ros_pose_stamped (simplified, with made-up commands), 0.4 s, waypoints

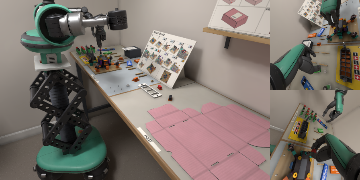R 331 126 159, 1 -3 -100, 27 96 -3, 9, tips 15 33 124, 23 56 125, 6 59 125, -10 43 56, -22 42 51. L 384 354 185, 0 0 -100, -64 77 -1, 21, tips 15 -22 125, 15 -72 125, 6 -44 75, -10 -40 66, -21 -39 60. Base. Camera -60 -1201 494, 41 78 -47, 89 -46 -1
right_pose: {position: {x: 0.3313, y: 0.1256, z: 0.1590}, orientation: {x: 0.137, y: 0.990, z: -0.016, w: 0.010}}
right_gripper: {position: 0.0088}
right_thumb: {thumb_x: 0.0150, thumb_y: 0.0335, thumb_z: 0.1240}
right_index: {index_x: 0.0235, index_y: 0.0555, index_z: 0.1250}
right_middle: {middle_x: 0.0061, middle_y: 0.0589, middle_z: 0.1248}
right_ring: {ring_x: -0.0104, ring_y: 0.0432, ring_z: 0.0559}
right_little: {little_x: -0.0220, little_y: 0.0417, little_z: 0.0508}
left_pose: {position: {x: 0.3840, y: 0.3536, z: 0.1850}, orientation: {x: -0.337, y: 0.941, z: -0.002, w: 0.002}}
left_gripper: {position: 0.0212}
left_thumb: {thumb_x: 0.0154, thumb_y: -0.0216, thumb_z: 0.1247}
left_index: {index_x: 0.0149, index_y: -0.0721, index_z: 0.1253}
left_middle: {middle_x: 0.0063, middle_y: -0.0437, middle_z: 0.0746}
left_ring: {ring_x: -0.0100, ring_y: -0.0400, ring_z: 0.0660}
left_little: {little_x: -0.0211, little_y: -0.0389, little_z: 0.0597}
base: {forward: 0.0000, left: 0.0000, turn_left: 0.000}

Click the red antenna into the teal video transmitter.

right_pose: {position: {x: 0.3313, y: 0.1256, z: 0.1530}, orientation: {x: 0.137, y: 0.990, z: -0.016, w: 0.010}}
right_gripper: {position: 0.0000}
right_thumb: {thumb_x: 0.0153, thumb_y: 0.0428, thumb_z: 0.1211}
right_index: {index_x: 0.0225, index_y: 0.0512, index_z: 0.1234}
right_middle: {middle_x: 0.0059, middle_y: 0.0540, middle_z: 0.1229}
right_ring: {ring_x: -0.0105, ring_y: 0.0435, ring_z: 0.0555}
right_little: {little_x: -0.0214, little_y: 0.0413, little_z: 0.0518}
left_pose: {position: {x: 0.3837, y: 0.3533, z: 0.1846}, orientation: {x: -0.338, y: 0.941, z: 0.000, w: 0.003}}
left_gripper: {position: 0.0215}
left_thumb: {thumb_x: 0.0155, thumb_y: -0.0216, thumb_z: 0.1248}
left_index: {index_x: 0.0151, index_y: -0.0719, index_z: 0.1253}
left_middle: {middle_x: 0.0064, middle_y: -0.0440, middle_z: 0.0757}
left_ring: {ring_x: -0.0101, ring_y: -0.0401, ring_z: 0.0665}
left_little: {little_x: -0.0208, little_y: -0.0389, little_z: 0.0597}
base: {forward: -0.0007, left: -0.0003, turn_left: 0.000}
